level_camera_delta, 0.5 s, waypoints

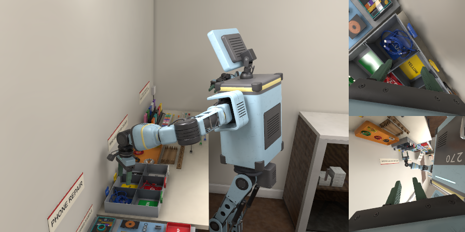R 277 519 1884, -53 20 -83, 85 9 -52, 31. L -216 764 1163, -8 100 -5, -56 -1 83, 77. Base. Camera 872, 1 35 93, 100 -3 0

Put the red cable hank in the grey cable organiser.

R500500500 L507511701501528498503 B500500500
